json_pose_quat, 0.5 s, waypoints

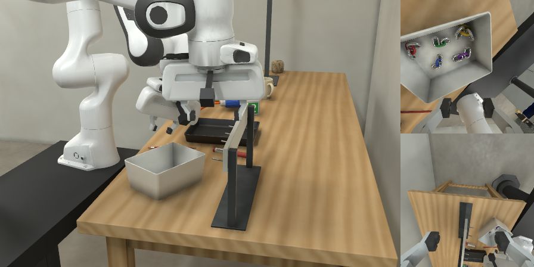R 642 -146 350, 3 5 -100, -98 -18 -4, 80. L 379 198 174, -32 -22 -92, -60 -71 37, 45. Camera 891 -997 639, -29 89 -35, 95 31 -1
{"right": {"position": [0.642, -0.146, 0.350], "rotation": [0.029, -0.767, 0.641, 0.003], "gripper": 0.080}, "left": {"position": [0.379, 0.198, 0.174], "rotation": [0.162, 0.918, -0.346, -0.111], "gripper": 0.045}}

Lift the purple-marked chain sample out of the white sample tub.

{"right": {"position": [0.642, -0.147, 0.350]}, "left": {"position": [0.355, 0.166, 0.113], "rotation": [0.151, 0.967, -0.108, -0.174]}}
